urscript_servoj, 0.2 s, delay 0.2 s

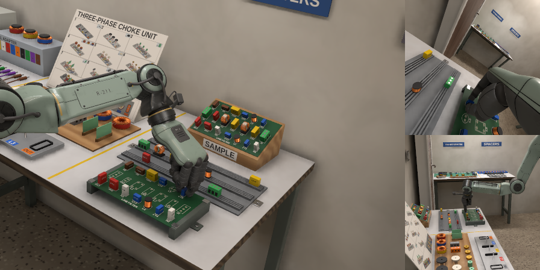R joints -16 16 79 -39 -90 81, 618 19 49, 1 -4 -100, 39 -92 4, 0, tips 19 43 148, 22 69 150, 8 54 75, -13 52 68. Torso joints 747. Base. Camera 213 -753 628, 44 78 -45, 89 -43 12
servoj([-0.2772, 0.2727, 1.3872, -0.6834, -1.5668, 1.4088])
rq_move(255)
set_thumb([0.019, 0.043, 0.148])
set_index([0.022, 0.069, 0.150])
set_middle([0.008, 0.054, 0.075])
set_ring([-0.013, 0.052, 0.068])
set_torso([0.747])
set_base([0.000, 0.000, 0.0000])

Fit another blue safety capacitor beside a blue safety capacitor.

servoj([-0.2770, 0.2705, 1.4007, -0.6831, -1.5732, 1.3976])
rq_move(203)
set_thumb([0.020, 0.024, 0.148])
set_index([0.020, 0.083, 0.150])
set_middle([0.008, 0.051, 0.084])
set_ring([-0.013, 0.049, 0.076])
set_base([0.000, 0.000, -0.0004])
